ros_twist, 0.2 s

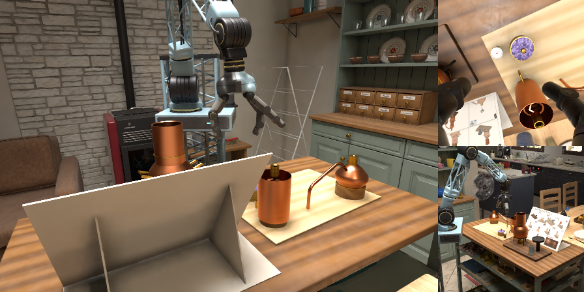R 538 284 247, -2 6 -100, -20 98 6, 95, tips 0 -65 176, 30 125 157, 0 53 178, -30 125 157. Camera 1348 331 436, -95 -13 -28, -12 99 -3

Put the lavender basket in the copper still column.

twist: {linear: {x: -0.059, y: 0.094, z: -0.245}, angular: {x: 0.08, y: 0.01, z: 0.32}}
gripper: {position: 0.076}
thumb: {thumb_x: 0.000, thumb_y: 0.024, thumb_z: 0.000}
index: {index_x: 0.000, index_y: 0.000, index_z: 0.000}
middle: {middle_x: 0.000, middle_y: -0.034, middle_z: -0.001}
ring: {ring_x: 0.000, ring_y: 0.000, ring_z: 0.000}
